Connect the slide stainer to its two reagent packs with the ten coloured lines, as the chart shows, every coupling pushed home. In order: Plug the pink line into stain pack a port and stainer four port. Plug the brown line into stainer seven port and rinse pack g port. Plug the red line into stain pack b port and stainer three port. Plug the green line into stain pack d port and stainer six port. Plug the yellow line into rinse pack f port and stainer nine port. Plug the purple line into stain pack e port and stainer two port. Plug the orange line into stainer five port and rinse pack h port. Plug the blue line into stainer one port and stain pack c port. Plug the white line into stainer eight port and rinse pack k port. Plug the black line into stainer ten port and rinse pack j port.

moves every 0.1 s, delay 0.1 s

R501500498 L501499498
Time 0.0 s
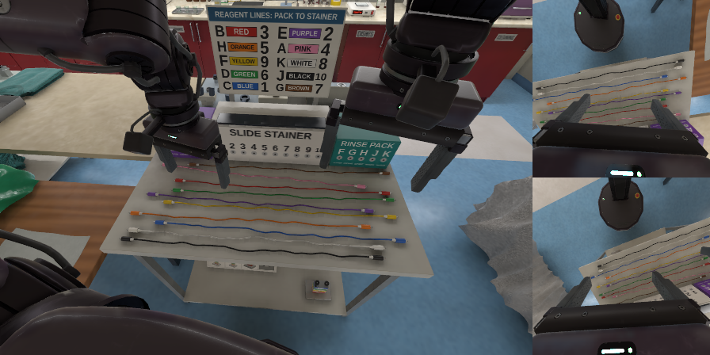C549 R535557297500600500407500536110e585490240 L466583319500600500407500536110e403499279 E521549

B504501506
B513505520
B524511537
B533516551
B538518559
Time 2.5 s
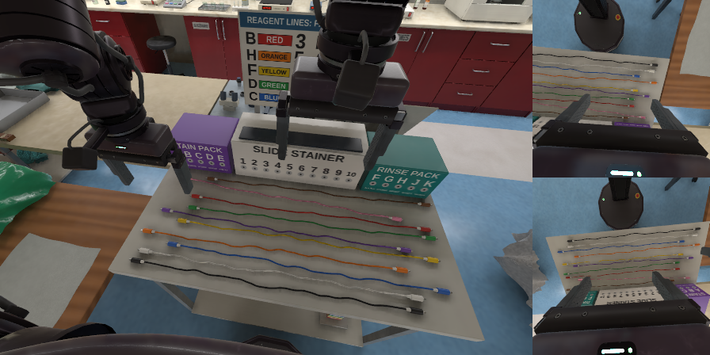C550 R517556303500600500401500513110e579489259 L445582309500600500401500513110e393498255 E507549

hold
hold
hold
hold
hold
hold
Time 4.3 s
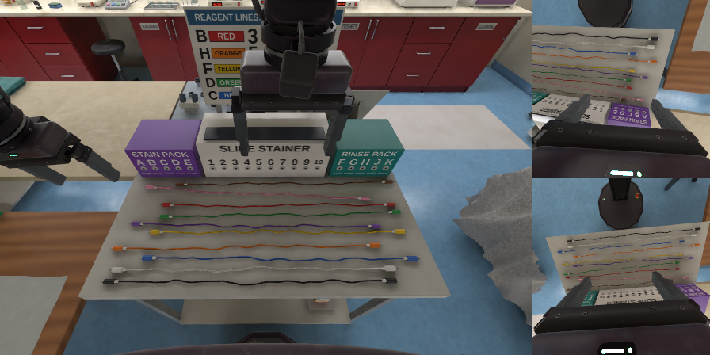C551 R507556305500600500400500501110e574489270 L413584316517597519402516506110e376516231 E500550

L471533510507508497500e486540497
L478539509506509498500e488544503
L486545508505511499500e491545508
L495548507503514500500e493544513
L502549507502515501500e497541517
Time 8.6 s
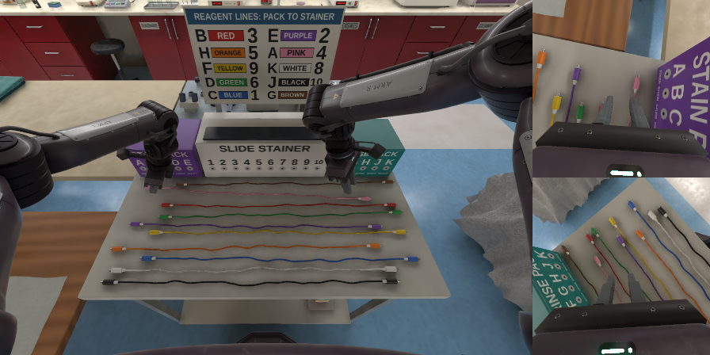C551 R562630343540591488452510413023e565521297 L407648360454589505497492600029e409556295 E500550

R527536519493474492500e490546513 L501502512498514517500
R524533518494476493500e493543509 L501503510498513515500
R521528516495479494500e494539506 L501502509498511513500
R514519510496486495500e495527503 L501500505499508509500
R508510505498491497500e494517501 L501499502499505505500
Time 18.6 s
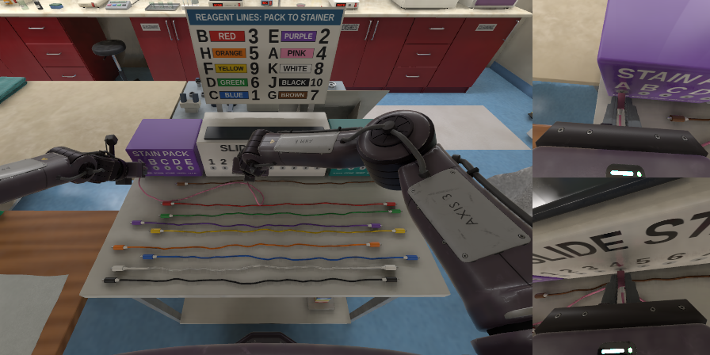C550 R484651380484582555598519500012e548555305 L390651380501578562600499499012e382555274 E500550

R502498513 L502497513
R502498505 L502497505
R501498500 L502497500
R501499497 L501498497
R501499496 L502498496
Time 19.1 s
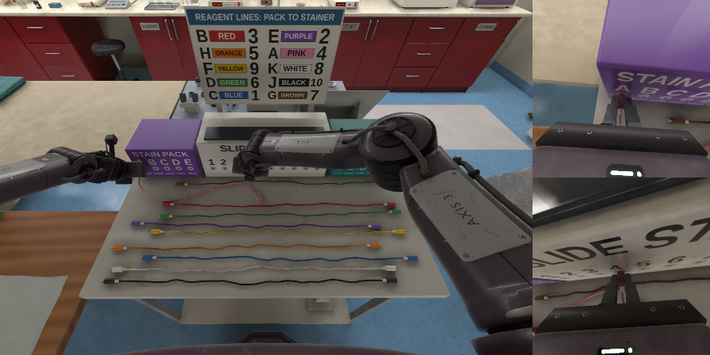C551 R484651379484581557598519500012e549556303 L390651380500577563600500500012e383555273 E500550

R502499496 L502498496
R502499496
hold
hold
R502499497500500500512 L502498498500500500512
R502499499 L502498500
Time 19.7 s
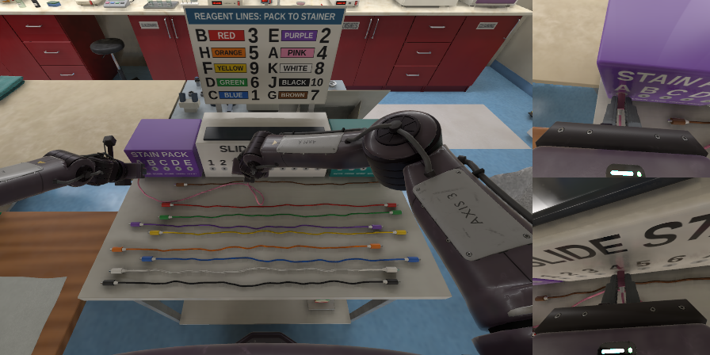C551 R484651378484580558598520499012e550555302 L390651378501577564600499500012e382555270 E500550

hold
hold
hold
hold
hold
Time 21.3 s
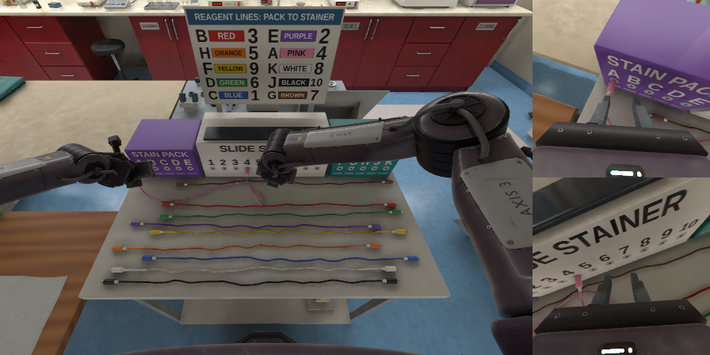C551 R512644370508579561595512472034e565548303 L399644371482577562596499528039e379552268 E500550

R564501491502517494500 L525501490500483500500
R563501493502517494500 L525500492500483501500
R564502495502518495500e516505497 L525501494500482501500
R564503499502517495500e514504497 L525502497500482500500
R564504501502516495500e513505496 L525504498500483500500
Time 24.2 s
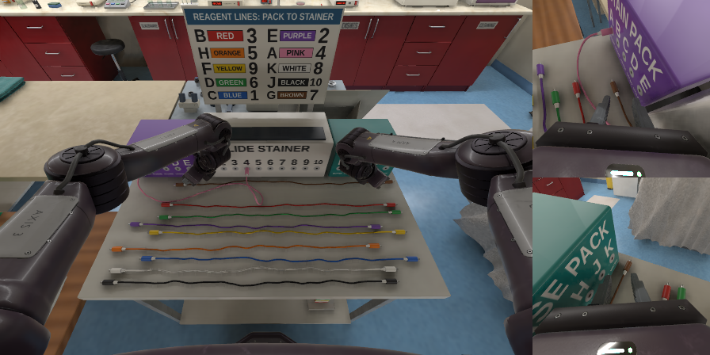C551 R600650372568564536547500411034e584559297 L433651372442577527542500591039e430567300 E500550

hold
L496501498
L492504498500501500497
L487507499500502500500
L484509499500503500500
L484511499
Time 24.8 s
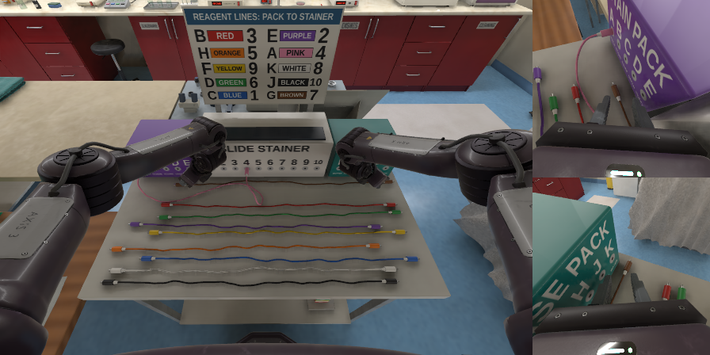C551 R600650372568564536547500411034e584558297 L430653372442577527543500590039e428568300 E500550

L485512499501502500500
L488513499
L492513499
L496509498
L498505498500500500497
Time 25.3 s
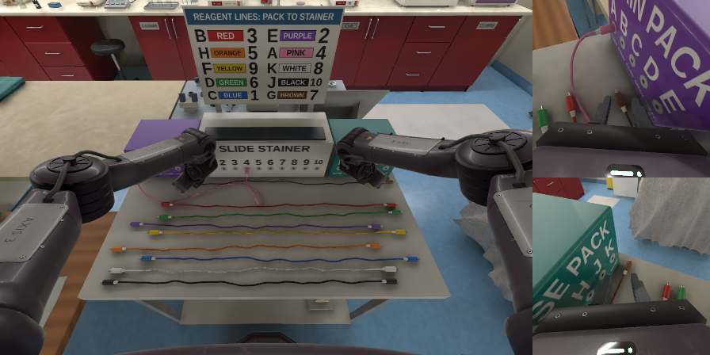C551 R600650372568564536547500411034e584558297 L423661372443576529545500589036e424571298 E500550

L499502498
hold
hold
L500499499500500500467
hold
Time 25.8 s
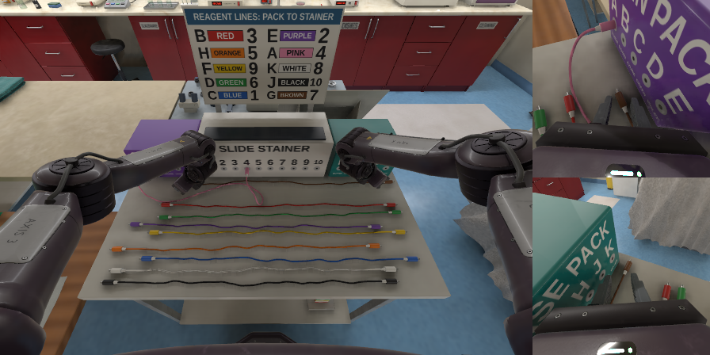C551 R600650372568564536546500411034e584558297 L422662372443577529545500589026e424571298 E500550

hold
hold
hold
hold
L503493496
L506488494
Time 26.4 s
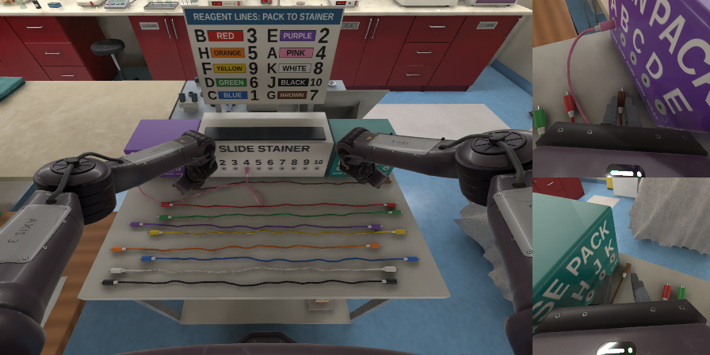C551 R600650372568564536546500411034e584559297 L423662372443577529546500589012e424572298 E500550

L508486494
L507487494
L504492496
hold
hold
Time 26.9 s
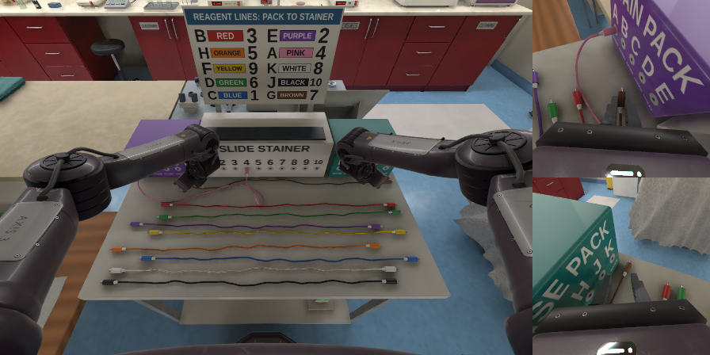C551 R600650372568564536546500411034e584559297 L426656370443577529546500589012e423569298 E500550

hold
R504501499499499502500
R509503500498497504503
R514505501497495505500
R518507501496494507505
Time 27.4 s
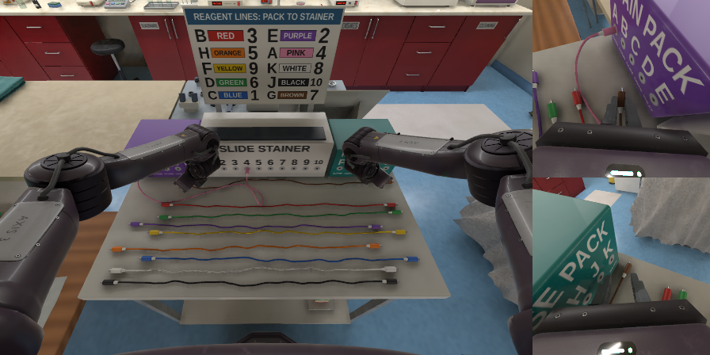C551 R602652372564568536549500413034e586558296 L426656370443577529546500589012e423569298 E500550

R519508501495494508500 L500499498
R517509501496494507500e517504490
R514509501498496504500e510509493
R510509499
R504509499
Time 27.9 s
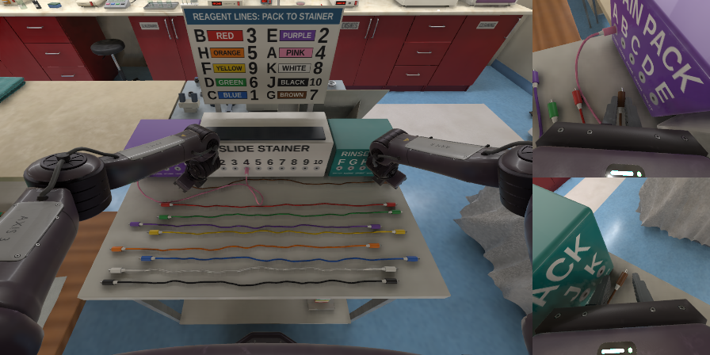C551 R611657374553576537557500418039e595558291 L426656370443576529546500589012e422569298 E500550

R501509498500500500500
R500507499
R500505498
R500502498
hold
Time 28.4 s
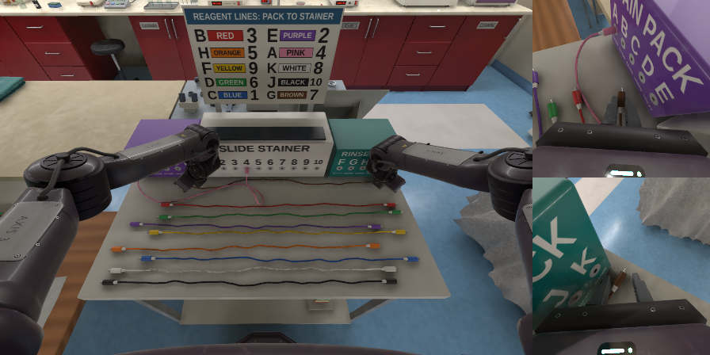C551 R612662373553577537557500418039e594561291 L426656370443577529546500589012e423569298 E500550

hold
R499498499500500500461
hold
hold
hold
hold
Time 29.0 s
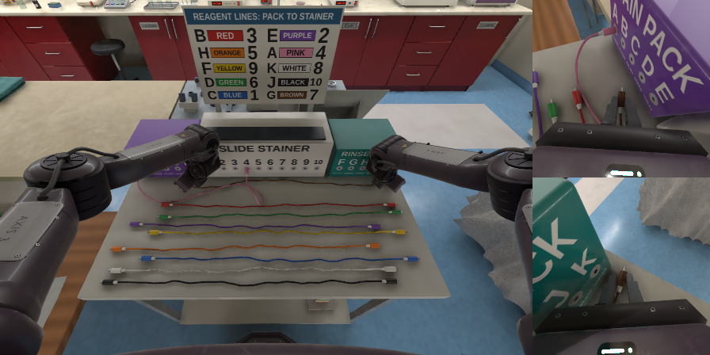C551 R612662374553577537557500418013e594561291 L426656370443577529545500589012e423569298 E500550

hold
hold
hold
hold
R499495496500499500500 L505495496500501500500
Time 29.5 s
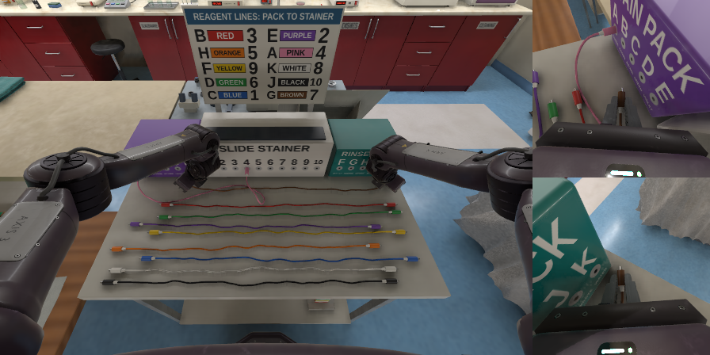C551 R612662374553577537557500418012e594561291 L426656370443577529546500589012e423569298 E500550

R498490492500497500500 L511490494500503499500
R496481487500495500500 L522482491501505499500
R494474482500492500500 L533476487501506499500e508485506
R490471482500487500500e528482478 L545477487501506499500e523478511
R486472484500482500500e529485474 L554481489501507499500e533475512
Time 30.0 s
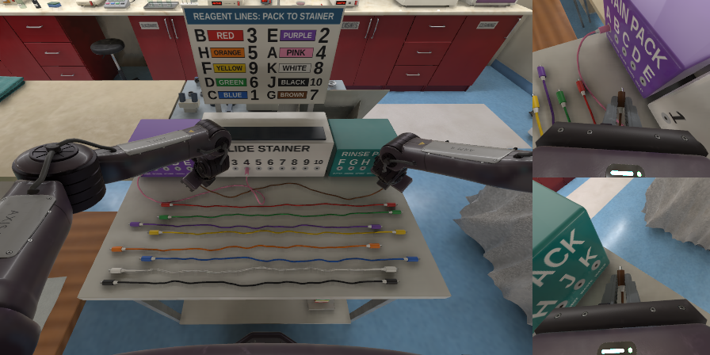C551 R610653368549577542566500424012e603554286 L438648366446577535553498585012e422565299 E500550

R479477488500480500500e524489476 L556488493501515498500e522481508
R472483491500479500500e519496480 L554494497502523496500
R468489495500479500500e513499485 L555498499502527495500
R467494498500479500500e507499491 L558500500502528495500
R467500498500479500500e504502493 L563501500503527495500
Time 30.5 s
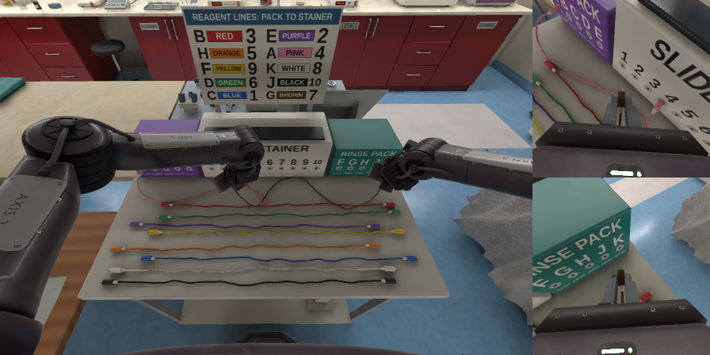C551 R596644364529577557589500455012e616549273 L469644364468578554580492560012e430556303 E500550

R466503499500479501500e504506495 L566502499503526495500
R468503501500479501500e501504499 L567500499503526495500
R471505502500479500500 L564502498503525495500
R477506507501485500500 L554505503502522496500
R485509512501492500500 L542508510502518496500
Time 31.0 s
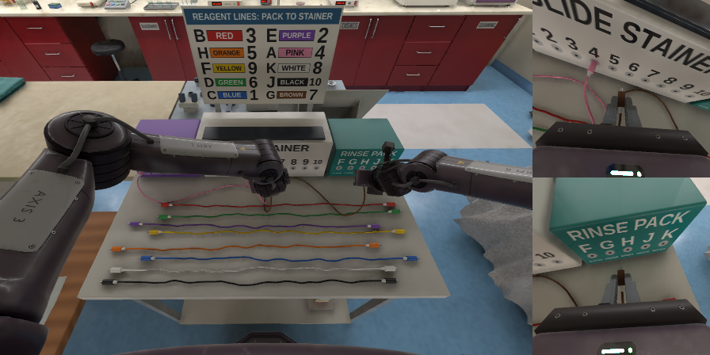C551 R579645365505577564600500493012e617550270 L505645364503576564597483515012e436555304 E500550

R492510514500496500500 L524510515501512497500
R497508513500497500500 L507510516501506498500
R499505509 L499508512
R500503503 L498505507
R499500500500500500500 L498501503500500500500
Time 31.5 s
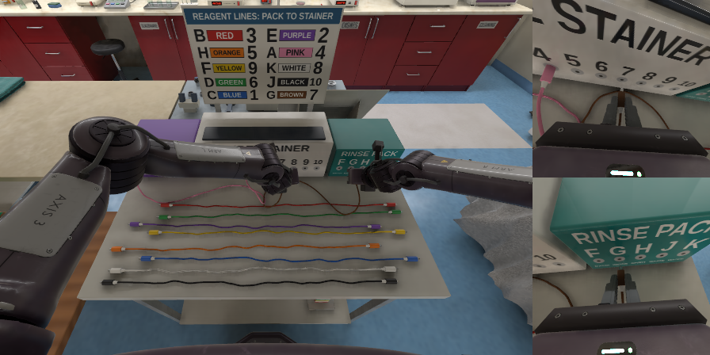C551 R577651371501577564600500499012e613552275 L514651371516575564598480500012e442557303 E500550

hold
hold
hold
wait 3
L498500499
hold
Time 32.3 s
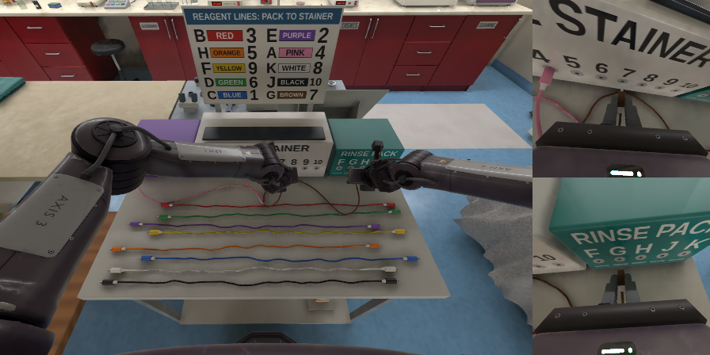C551 R577651372501577564600500499012e613552276 L514651372515575564598480500012e442558303 E500550

L499499499
hold
R499499500 L499499500
R499499504 L499499504
R499499509 L499500509
R498499510 L499500509
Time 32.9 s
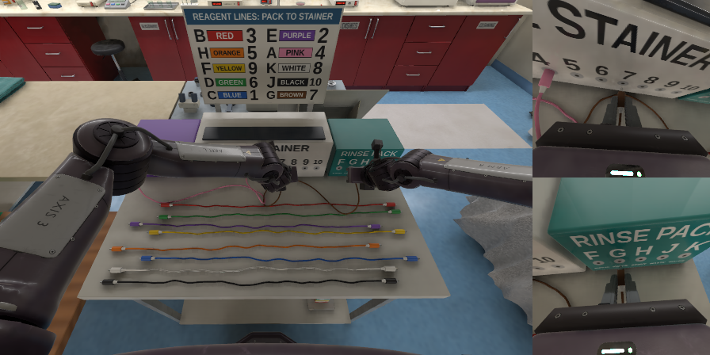C551 R577651374501577564600500499012e612553277 L514651374515575564598480500012e442558304 E500550

R499499508 L499499508
R499498507 L498498508
R500497510 L497498511e508499500
R499497514 L496497515e509499500
R499497517 L496497517e505502499
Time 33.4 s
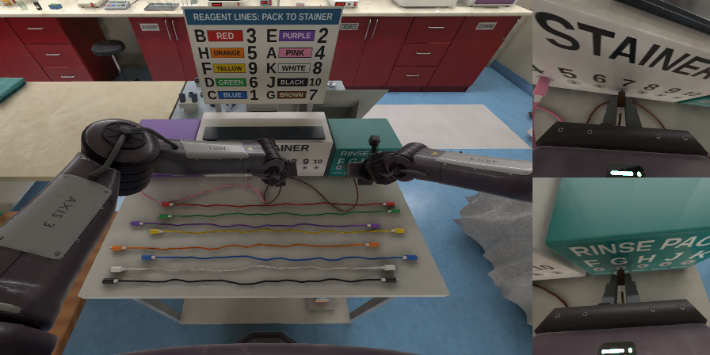C550 R577651378500578563600500500012e610553281 L514651378516576563598480499012e445558305 E500550

L496497517
L497498512
R500497505 L497498506
R500498500 L498499501
R500498497 L498499498
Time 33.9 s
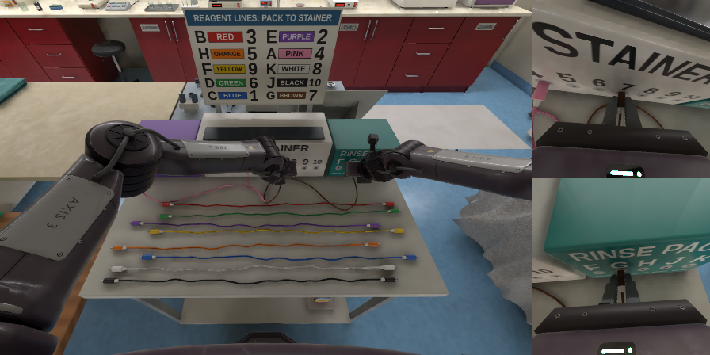C550 R577651379500578563600500500012e608554282 L514651379516576563598480499012e446559305 E500550

R500498495 L498499496
hold
R499498496
hold
hold
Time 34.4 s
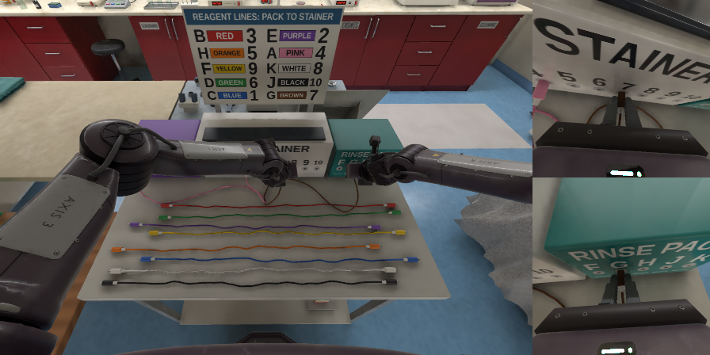C551 R577651377500577564600500499012e610553278 L514651377516575564598480499012e444558303 E500550

R499498497500500500511 L498499498500500500511
R499498498 L498499500
R500498499
hold
hold
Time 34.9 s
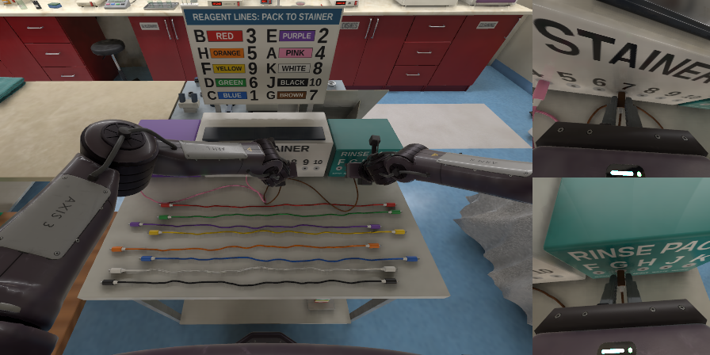C551 R577651378500577564600500499022e610554279 L514651378516575564598480499021e444559303 E500550

hold
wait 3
R498499498
hold
hold
hold
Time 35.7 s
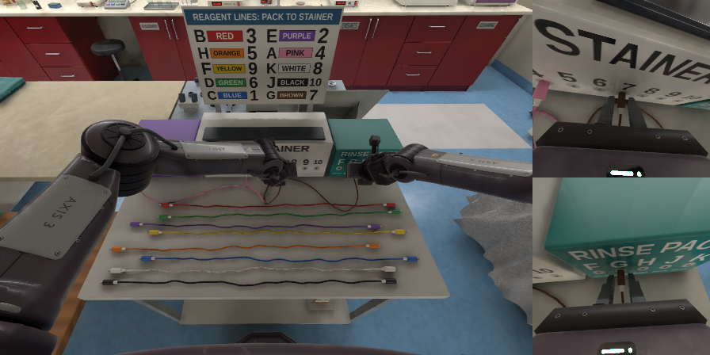C551 R577651378500577564600500499023e610554279 L514651378516575564598480500023e445559303 E500550

R500495496500502500500 L499494495500499500500
R500490492500506500500 L498488490500497500500
R502485485500512500500 L490484486499493501500
R505484480499517501500 L479483483498488501500
R508488482499521501500 L463488483498482501500
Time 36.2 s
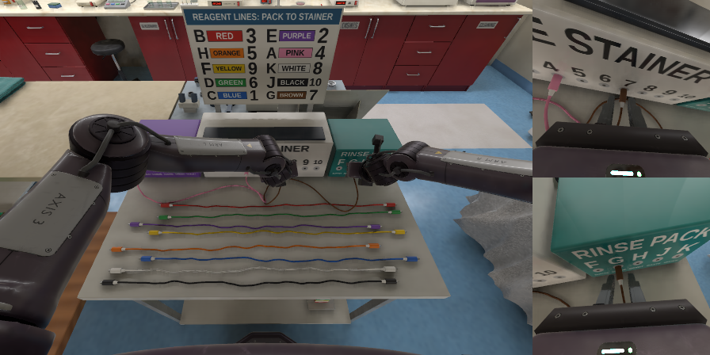C551 R578647373508577563599501486023e611552277 L511646374510576564598481507023e442556303 E500550

R508495485499524501500e490501511 L449496484497476501500e487501499
R509499486498525501500 L443501486496474502500
R511499486498525500500 L443501486496474502500
R512501484499525500500 L443502485496474502500
R512501484499526501500 L444501484496474502500e492503499
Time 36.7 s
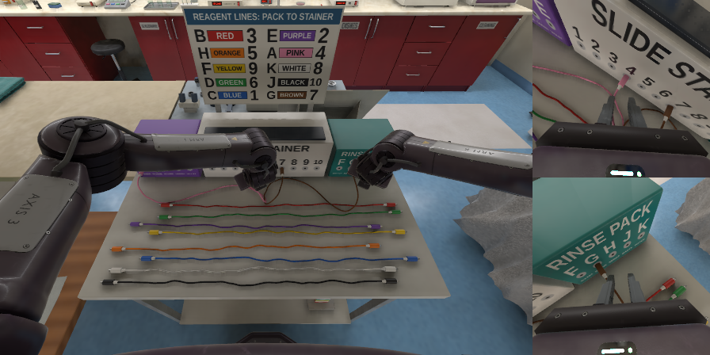C551 R584645365533579552583502444023e609553280 L484645366481580557585484550023e434557303 E500550

R512502483498526501500 L445502483495474502500e498495500
R512503483498525500500 L444503484496474502500e499487501
R511504484499525500500 L443504485496474502500e500485501
R510506484499525501500e479505515 L442506484496474502500e500487501
R511506484498525501500e477499516 L442506484496474502500e499491501
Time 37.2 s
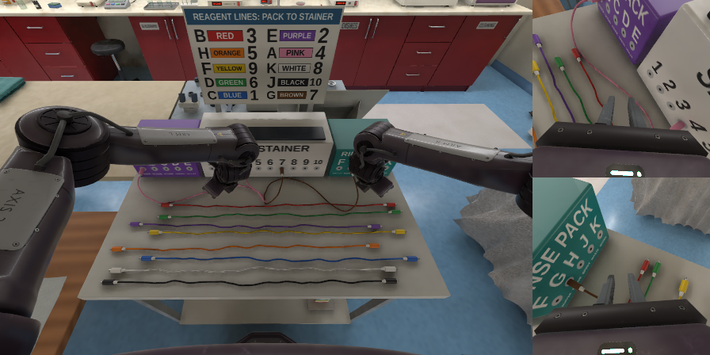C551 R590647357551581529547502412023e601558287 L454647358455582535552492585023e430552303 E500550

R510506485498525501500e476497516 L444506484496475502500e496498499
R509506486499523500500e477497514 L449506485496477502500e496501500
R507505488499519500500e480497511 L458506487497480501500e498503501
R505502491500513500500e484498509 L471503491498486501500
R503501494500508500500e490500505 L483502493498492501500
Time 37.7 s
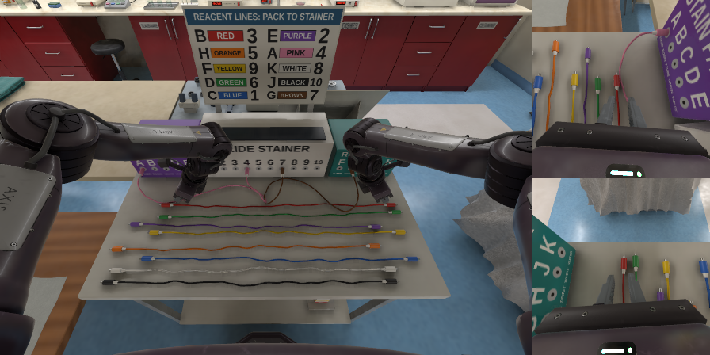C551 R596651350557582505508500400023e591556293 L427650351444582508512499599023e427550302 E500550

Re492501504 L492500496
L497499498500499500500
R500499499500500500500
R500499498
hold
hold
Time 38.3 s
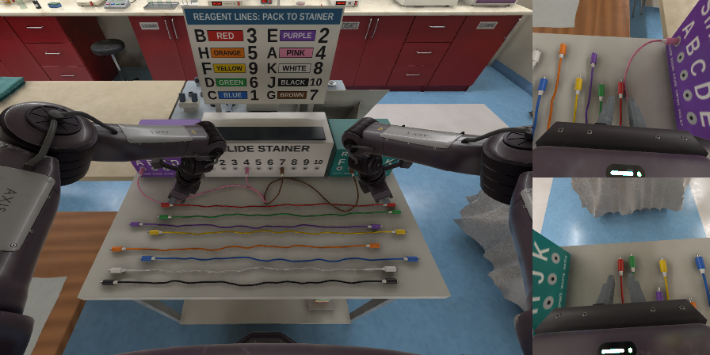C551 R596651349557582502503500400023e589555295 L424651350443582504507500600023e426551302 E500550

L500499499
L501500499
hold
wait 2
R501499499500502500500 L491499497
R503500499500503500500 L481500495
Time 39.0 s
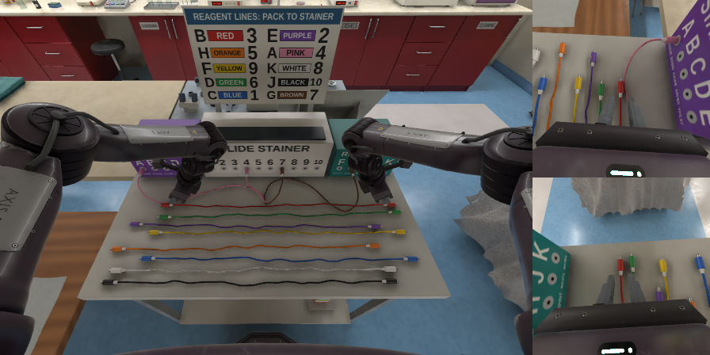C551 R596651349557582502503500400023e589555295 L424651350443582504507500600023e426551302 E500550

R504500499500504500500e491498504 L471501492
R505500498500505500500 L465502491
R506499499500505500500 L468505492
R506501498500505500500 L477507494
R507502499500505500500 L488509496
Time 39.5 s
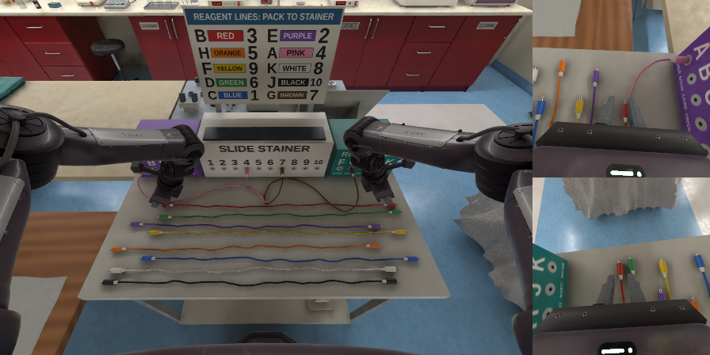C551 R600651349557582497495500400023e588555296 L410653347443582504507500600023e415549299 E500550

R507503499500505500500 L495510498
R506504499 L497510499
R504505499 L497510499
R504505498 L497511499
R503506498 L497510499
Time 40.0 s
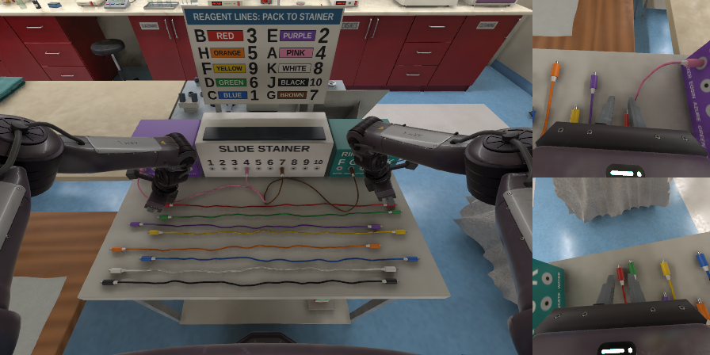C551 R603654349557582493488499401023e586557296 L406659347443582504507500600023e414553298 E500550

R503506499 L499506503
R502506499 L500503506
R502506499 L501500508
R503506498 L501499508
R502505498 L504499505
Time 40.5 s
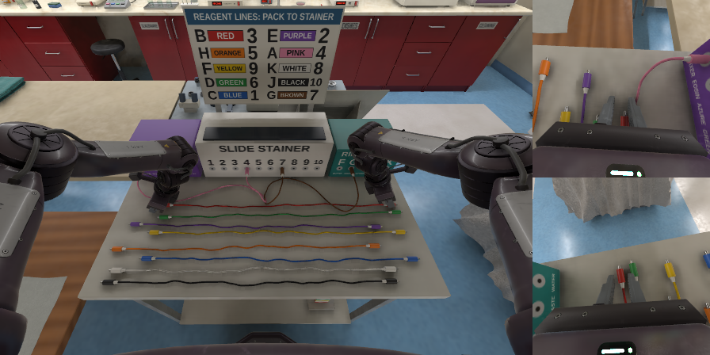C551 R604657349557582493488499401023e585560296 L405662349443582504507500600023e417556299 E500550

R501504498 L508499501
R501503498 L511499498
R501503498 L513499497
R500503498 L515499498
R500502499 L514500498
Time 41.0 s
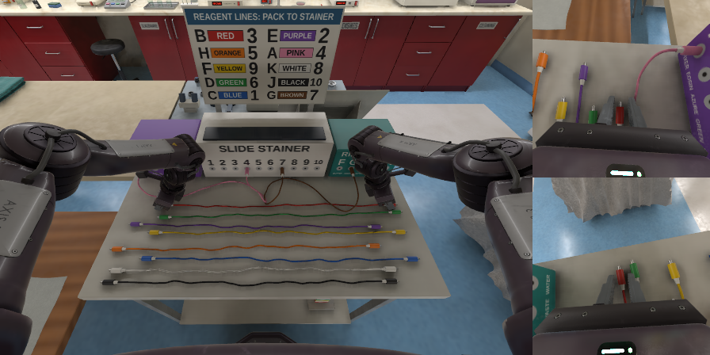C551 R605661349557582493488500401023e584562296 L410662351443582504507500600023e420557300 E500550

R500502499 L511500498
R500501498 L508499498
R500500498 L504499498
L501499498
hold
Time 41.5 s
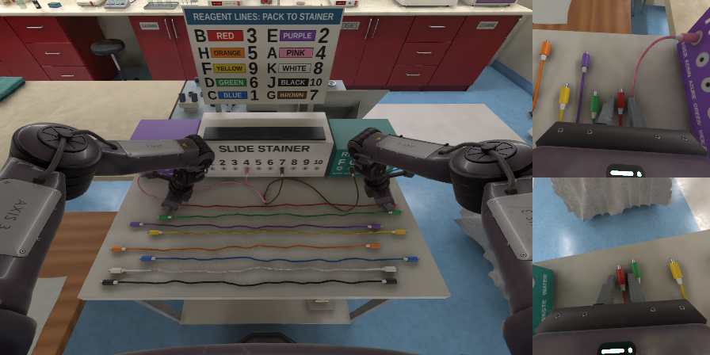C551 R605662349557582493489499401023e584563296 L415662351443582504507500600023e423558301 E500550

R500499498500500500476 L500499499500500500476
hold
hold
L499499498
hold
hold
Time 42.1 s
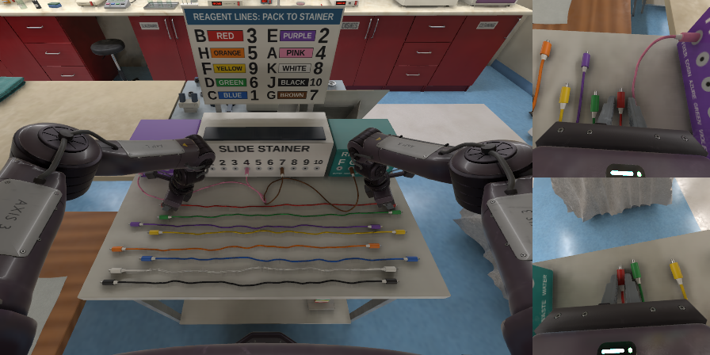C551 R605662349557582493489500401012e584563296 L415662350443582504507500600023e423558301 E500550

hold
hold
hold
hold
R498492498501499500500 L500495499500502500500
R496485499501498500500 L501490499500505500500e500490501
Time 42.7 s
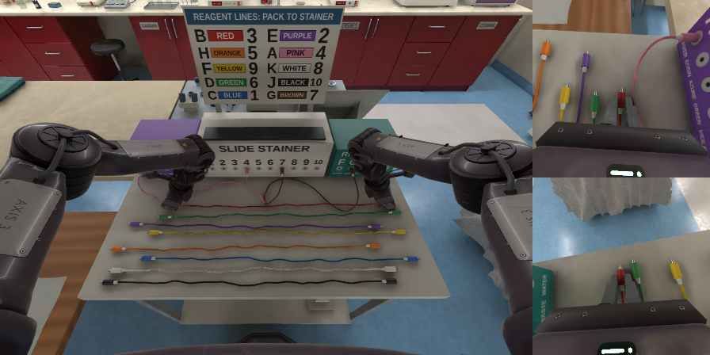C551 R605662349557582493489500401012e584563296 L415662350443582504507500600012e423558301 E500550

R488476501501494501500 L502481499500508500500
R477470505501490502500 L502476501500512500500
R463471511502486502500 L500479503500516500500
R451477515503483502500 L497485505500517500500
R444484514502483502500e481489509 L496488507500518500500
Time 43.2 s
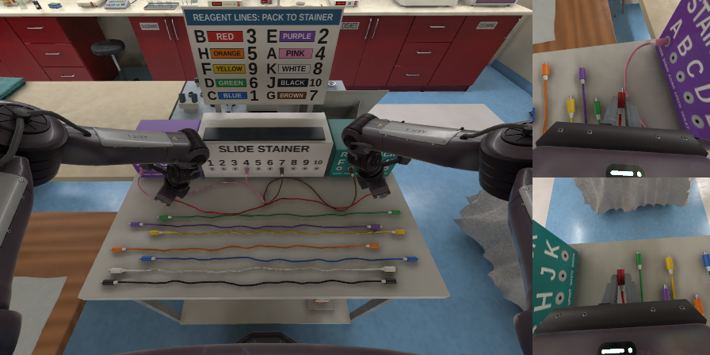C551 R592649354555584506507503400012e588554296 L416652352445582517529500596012e417548300 E500550

R443489511502485502500e476492510 L496489508500519500500e479493490
R444493508502485502500e478496508 L496490508500519500500e473501486
R444495506503482503500e481497506 L496489508501518499500e469505484
R444497504504478503500 L495490507501518499500e470506483
R443497504504475503500 L494492506500518500500e473506481
